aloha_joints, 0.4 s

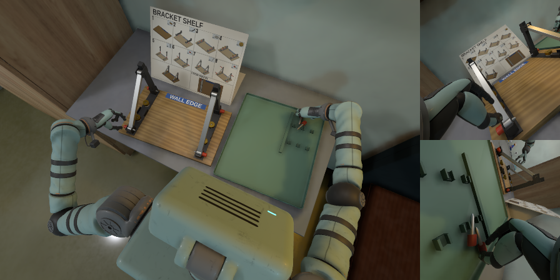R joints 77 27 -30 40 110 -85 -76, 706 -108 23, 42 11 -90, -24 97 0, 7, tips 13 26 104, 13 53 105, 6 36 61. L joints -25 43 62 122 114 -83 17, 312 516 108, 26 -23 -94, -96 -8 -25, 13, tips 13 -22 104, 13 -57 106, 6 -37 62. Torso joints 166. Base. Camera 156 1 833, 31 22 -92, 46 -89 -5
[-0.444, 0.758, 1.077, 2.126, 1.983, -1.446, 0.293, 0.16, 0.013, -0.022, 0.104, 0.013, -0.057, 0.106, 0.006, -0.037, 0.062, 1.351, 0.465, -0.523, 0.692, 1.923, -1.478, -1.334, 0.08, 0.013, 0.026, 0.104, 0.013, 0.053, 0.105, 0.006, 0.036, 0.061, 0.166, 0.000, 0.000, 0.000]

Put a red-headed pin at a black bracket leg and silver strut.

[-0.444, 0.758, 1.077, 2.126, 1.983, -1.446, 0.293, 0.15, 0.013, -0.022, 0.104, 0.013, -0.057, 0.106, 0.006, -0.037, 0.062, 1.349, 0.469, -0.523, 0.705, 1.924, -1.481, -1.323, 0.17, 0.013, 0.021, 0.105, 0.012, 0.058, 0.106, 0.006, 0.036, 0.062, 0.166, 0.000, 0.000, 0.000]
